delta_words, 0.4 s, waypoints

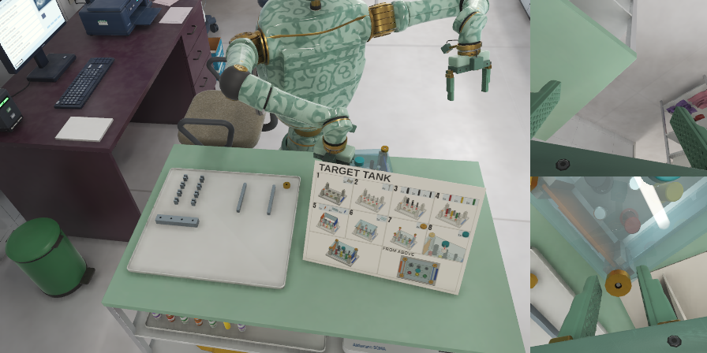R 133 943 875, 0 100 0, 89 0 -46, 36. L 574 825 1087, 11 92 -37, 96 0 28, 110. Base. Camera 1056, -6 73 68, 100 8 0

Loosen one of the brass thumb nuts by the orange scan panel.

R right 0 cw 22 L right 0 B500500500
